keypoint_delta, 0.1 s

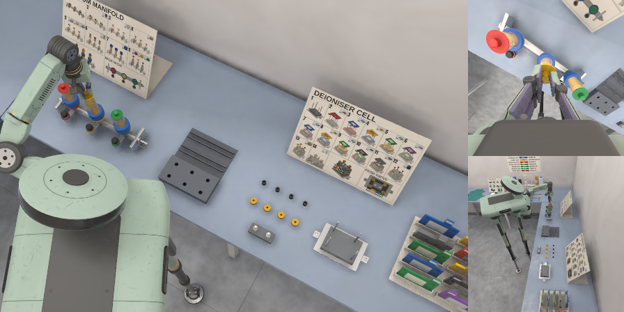R -542 1541 915, 0 100 1, 100 0 10, 13. Base. Camera 1771, -2 92 40, 100 2 0

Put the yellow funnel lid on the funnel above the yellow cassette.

R500511492514501501487500495
